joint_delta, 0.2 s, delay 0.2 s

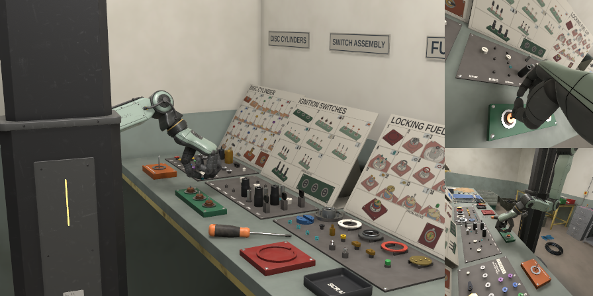R joints 71 -9 112 -25 -76 43, 148 -413 874, 0 1 -100, -41 -91 0, 0, tips 22 43 129, 25 67 131, 8 52 81, -14 50 71. Torso joints 757. Base. Camera -1456 63 1347, 92 -31 -22, -32 -95 -1

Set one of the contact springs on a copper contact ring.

R551451540617581288500t500503499i501497498m500500500r500500500 B500500500
